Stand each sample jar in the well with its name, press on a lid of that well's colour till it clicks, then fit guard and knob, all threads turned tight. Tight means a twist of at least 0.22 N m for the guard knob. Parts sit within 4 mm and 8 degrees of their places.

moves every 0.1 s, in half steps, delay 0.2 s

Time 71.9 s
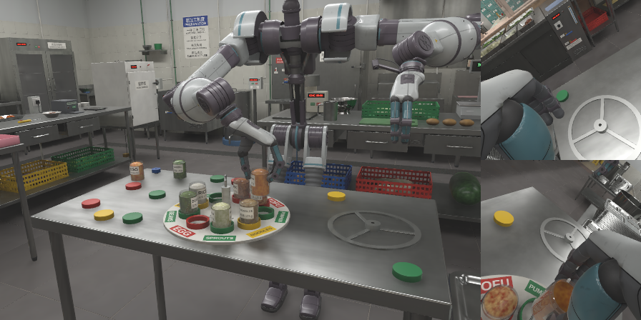C516 R515583504500600500597500476045t521525653i530590655m506589654e445536608 L608552501500600500537500593075t521490653i530394655m506394655e712480593

hold
hold
hold
R499504502
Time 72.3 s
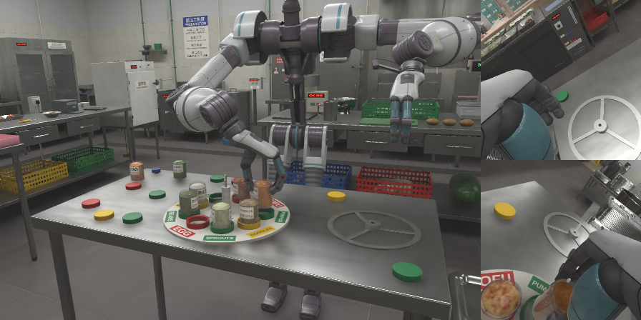C516 R515588503501600500597499476045t521525653i530590655m506589654e446537608 L608552501500600500537500593075t521490653i530394655m506394655e712480593

R498510504
R498518506
R498524504
R499528502502498501500
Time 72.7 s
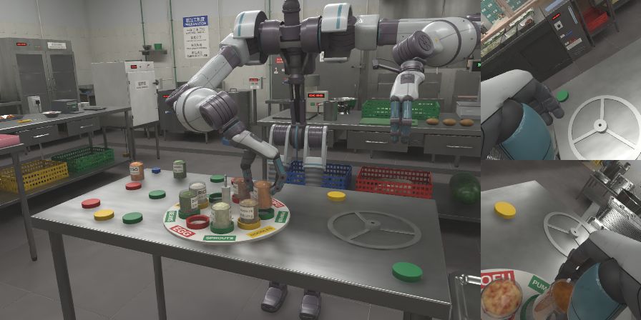C516 R515589504501600500597499476045t521525653i530590655m506589654e446538609 L608552501500600500537500593075t521490653i530394655m506394655e712480593

R500528500
R500522500499500502500
R499516502
R499508502
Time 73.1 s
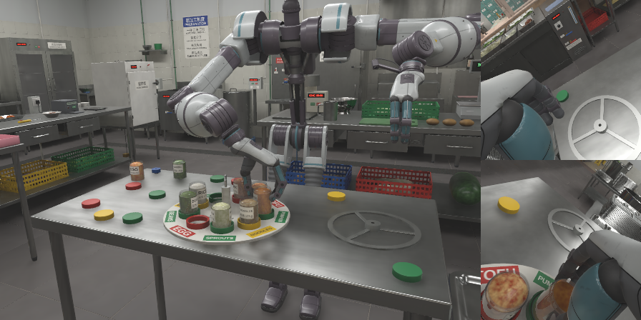C516 R515595504500600501597500477045t521525653i530590655m506589654e447540609 L608552501500600500537500593075t521490653i530394655m506394655e712480593

R500504500
hold
hold
Rt503527494i499482496m501490498
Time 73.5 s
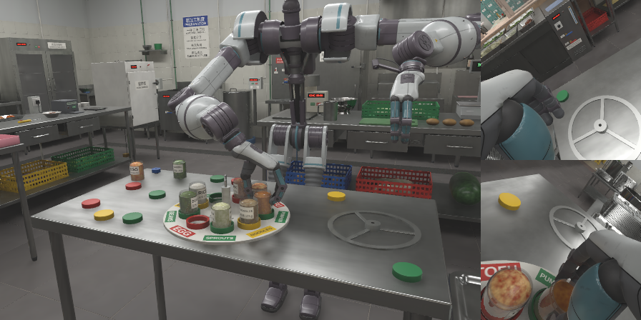C516 R515596504500600500597500476045t521525653i530590655m506589654e447540610 L608552501500600500537500593075t521490653i530394655m506394655e712480593

Rt501509499i499494499m500497499
Rt500499500i500501500m500501500
hold
Rm500501500
R498502499t500500499i500501500m500501500
R498496499t500498500i500503500m500503500
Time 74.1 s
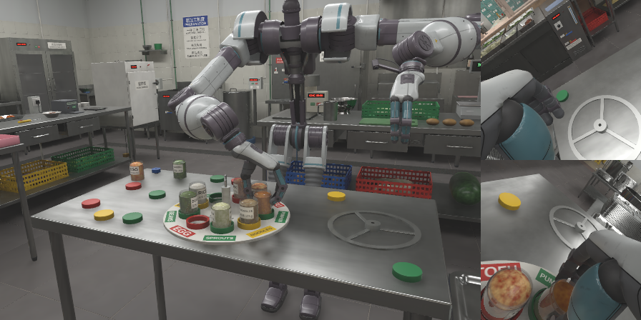C516 R515596504500600500597500476049t521522653i530592655m506591654e447540610 L608552501500600500537500593075t521490653i530394655m506394655e712480593

R500488500t500494500i500507500m500507500
R499476502t500492501i500511500m500510500
R498462504t500491500i500511500m500511500
R494440508t500490500i500510500m500510500
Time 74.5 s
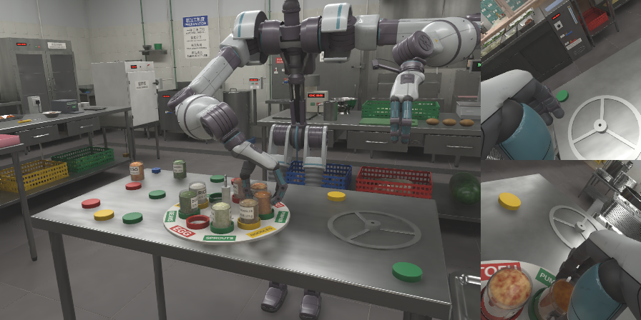C516 R515595504500600500597500476057t521519653i530597655m506596655e447540610 L608552501500600500537500593075t521490653i530394655m506394655e712480593

R488424517i500505500m500507500
R476422531e454474517
R464434548503502499500e444478535
R448460565e435492555
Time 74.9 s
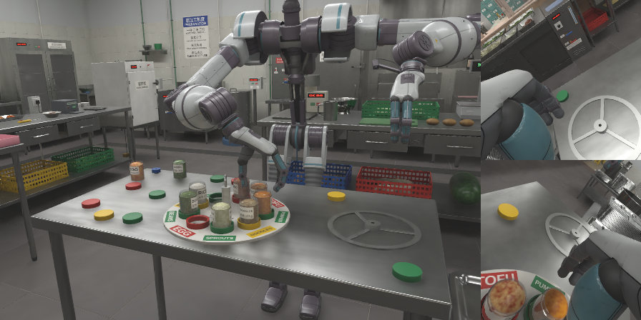C516 R513582507499600499597500476079t521509653i530608655m505607655e440535611 L608552501500600500537500593075t521490653i530394655m506394655e712480593

R439484581501502498500e433502576
R433504591
R430504592500504500500
R430508592
